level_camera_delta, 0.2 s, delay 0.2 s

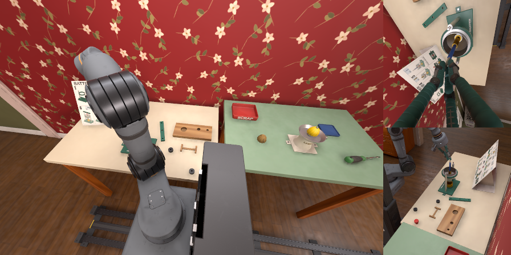R -324 458 515, -16 92 36, 34 40 -85, 10. Base. Camera 755, 0 74 67, 100 0 0

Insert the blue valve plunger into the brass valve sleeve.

R500545499500500500497
